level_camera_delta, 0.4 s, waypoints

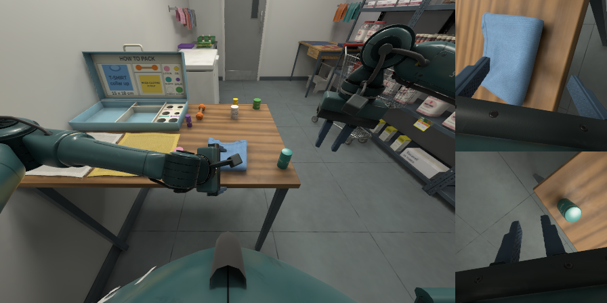R 260 250 307, -5 100 -2, -91 -4 41, 28. L -16 364 320, 34 71 62, 0 66 -75, 110. Base. Head 0 42. Camera 408, 0 67 74, 100 0 0

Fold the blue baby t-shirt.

R500500500 L505559503503500500500 B500500500
